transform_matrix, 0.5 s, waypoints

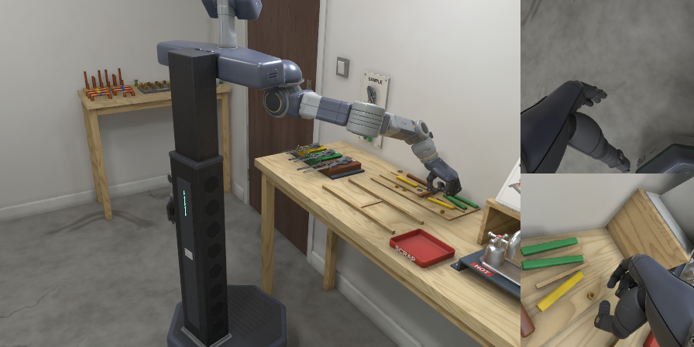R 425 -622 921, 0 1 -100, 27 -96 -1, 11, tips 18 28 106, 18 66 108, 6 43 74, -10 40 66, -21 39 60. L 107 467 496, -9 -47 -88, -15 -87 48, 96, tips 15 12 123, 21 -106 124, 4 -106 125, -13 -107 122, -28 -104 102. Base. Camera -947 -1185 1612, 63 66 -41, 72 -69 0
right matrix: 0.962 0.275 -0.003 0.425 0.275 -0.962 0.008 -0.622 -0.001 -0.009 -1.000 0.921; gripper: 0.011; thumb: 0.018 0.028 0.106; index: 0.018 0.066 0.108; middle: 0.006 0.043 0.074; ring: -0.010 0.040 0.066; little: -0.021 0.039 0.060
left matrix: 0.985 -0.146 -0.090 0.107 -0.171 -0.866 -0.470 0.467 -0.010 0.479 -0.878 0.496; gripper: 0.096; thumb: 0.015 0.012 0.123; index: 0.021 -0.106 0.124; middle: 0.004 -0.106 0.125; ring: -0.013 -0.107 0.122; little: -0.028 -0.104 0.102
base: 0.000 0.000 0.000

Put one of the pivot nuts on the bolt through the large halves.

right matrix: 0.964 0.267 -0.003 0.425 0.267 -0.964 0.001 -0.636 -0.002 -0.001 -1.000 0.891; thumb: 0.018 0.029 0.106; index: 0.017 0.067 0.108; ring: -0.010 0.040 0.067; little: -0.021 0.039 0.059
left matrix: 0.984 -0.153 -0.092 0.107 -0.178 -0.864 -0.470 0.468 -0.007 0.479 -0.878 0.496
